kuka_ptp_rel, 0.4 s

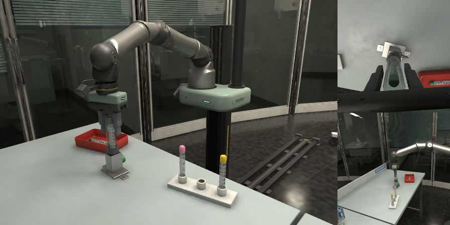R joints -5 66 29 44 -28 74 -173, 726 191 148, 0 0 -100, 33 -94 0, 42. Torso joints 584. Camera 1100 844 425, -66 -69 -29, -72 70 -3

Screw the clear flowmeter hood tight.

PTP_REL {A1 -0.02, A2 0.00, A3 0.03, A4 -0.12, A5 -0.01, A6 0.17, A7 -0.25}
GRIP(21.3)
